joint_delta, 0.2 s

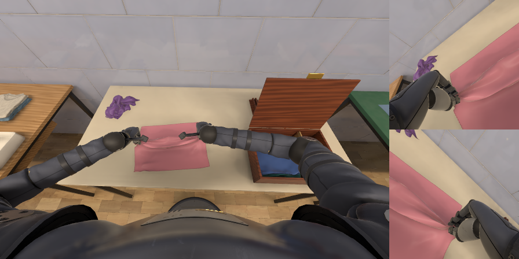R joints 47 26 -85 101 14 -73 78, 488 -29 63, 0 0 -100, 100 10 0, 0, tips 13 39 125, 21 50 126, 4 51 125, -12 47 122, -27 49 109. L joints 17 60 -51 115 16 -58 66, 457 288 68, 0 0 -100, -99 -10 0, 0, tips 15 -40 125, 17 -54 126, 4 -52 126, -13 -47 122, -28 -49 109. Torso joints 809. Base. Head 0 57. Camera 120 0 707, 54 0 -84, 0 -100 0

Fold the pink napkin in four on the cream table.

R517505511515516481495501t505530486i498482492m501492496r500501500l500500500 L528502507508533484474500t504468485i503518492m501509496r500500500l500500500
